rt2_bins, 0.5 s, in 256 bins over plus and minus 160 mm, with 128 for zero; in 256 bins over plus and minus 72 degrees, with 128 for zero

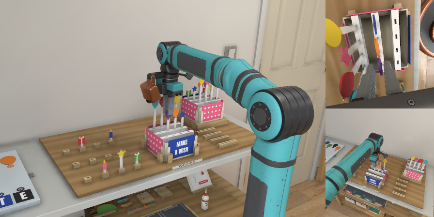R 526 -262 185, 0 0 -100, -95 31 0, 16. Base. Camera -136 785 654, 51 -78 -35, -83 -56 4

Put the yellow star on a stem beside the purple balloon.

0 129 132 154 128 128 128 219 128 128 128
